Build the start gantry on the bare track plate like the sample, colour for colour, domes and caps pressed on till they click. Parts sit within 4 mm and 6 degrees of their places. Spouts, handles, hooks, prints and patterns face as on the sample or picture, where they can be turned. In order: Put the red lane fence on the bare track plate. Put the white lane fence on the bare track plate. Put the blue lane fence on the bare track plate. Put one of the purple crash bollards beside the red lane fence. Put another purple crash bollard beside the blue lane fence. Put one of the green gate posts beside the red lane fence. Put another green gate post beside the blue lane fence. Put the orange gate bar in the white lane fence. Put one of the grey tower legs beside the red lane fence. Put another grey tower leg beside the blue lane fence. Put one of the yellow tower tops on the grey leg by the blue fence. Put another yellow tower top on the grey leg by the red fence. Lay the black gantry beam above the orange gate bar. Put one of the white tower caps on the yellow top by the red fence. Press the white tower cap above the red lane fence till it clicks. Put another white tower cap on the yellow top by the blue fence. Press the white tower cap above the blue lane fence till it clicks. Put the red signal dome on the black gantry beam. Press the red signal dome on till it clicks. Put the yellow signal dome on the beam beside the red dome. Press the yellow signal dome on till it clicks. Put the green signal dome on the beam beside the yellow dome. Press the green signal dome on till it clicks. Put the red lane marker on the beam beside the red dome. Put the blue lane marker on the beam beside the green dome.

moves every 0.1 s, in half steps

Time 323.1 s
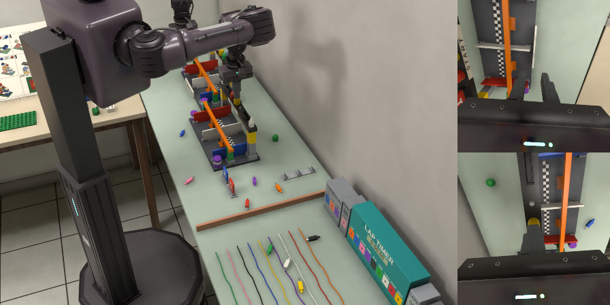C540 R500752625501600501406501467000e515651560 L447751710500600500405500468025e385648689

hold
R500526492
R500518492
R500508494e499500502
R500498494e500492500
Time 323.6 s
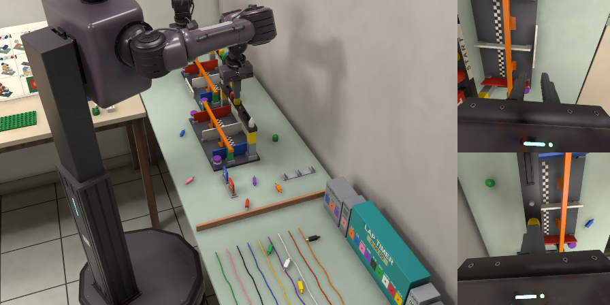C540 R500752625500600500406500467000e515651560 L448752710500600500405500468025e385649689

R498496493
R497496495
hold
hold
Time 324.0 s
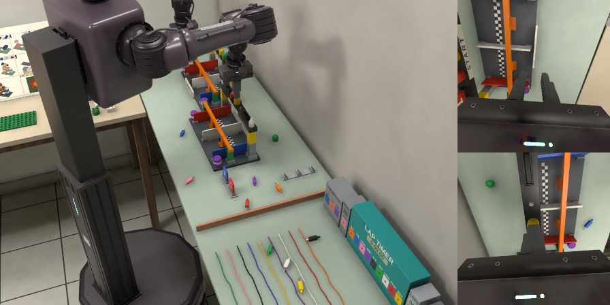C540 R500751625500600500406500467000e515650560 L448751710500600500405500468025e384648689

R499494498500500500540
R501488498500500500540
R501480498500500500540
R504472495500500500540
